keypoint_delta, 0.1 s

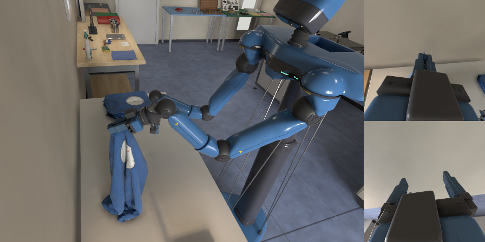R -82 920 1140, 0 100 0, -33 0 95, 94. L -209 579 690, -89 45 -7, -9 -1 100, 11. Base. Camera 1061, 6 60 80, 99 -10 0

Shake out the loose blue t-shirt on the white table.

R500500500 L519525508509515491509515502 B500500500
